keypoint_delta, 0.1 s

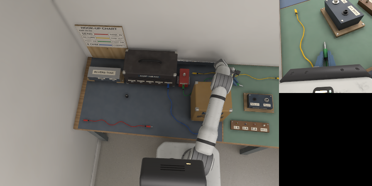R 528 1593 647, 60 75 -27, -42 1 -91, 14. Base. Camera 1609, -9 93 35, 100 10 0

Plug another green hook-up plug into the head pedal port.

R499472500494501488506501513 B500500500
